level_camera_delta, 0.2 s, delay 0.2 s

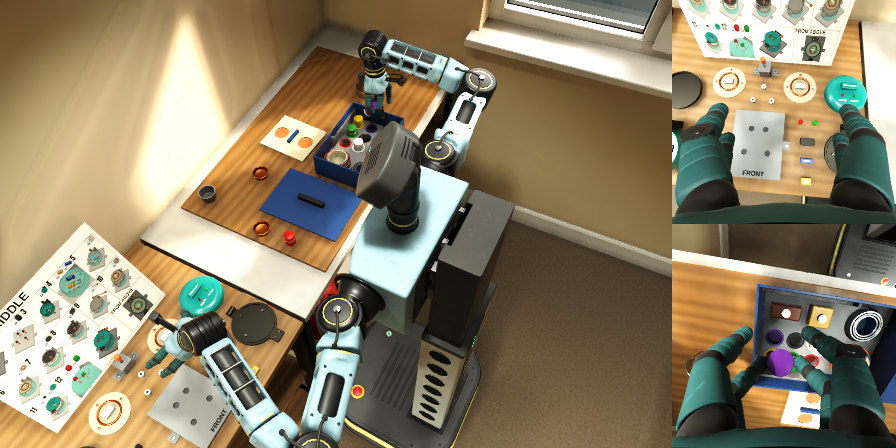R 47 1162 1242, 7 100 -2, -34 1 -94, 51, tips 19 -41 135, 19 26 134, -19 17 133, -19 -26 132. L -441 1104 468, -56 79 26, 42 0 91, 112, tips 19 66 131, 19 -66 131, -19 -66 131, -19 66 131. Base. Camera 1316, -6 82 57, 100 7 0

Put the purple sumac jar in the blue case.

R503498515516464497501t500500500i500500500m500495499r500504499 L500500500500500500500 B500500500
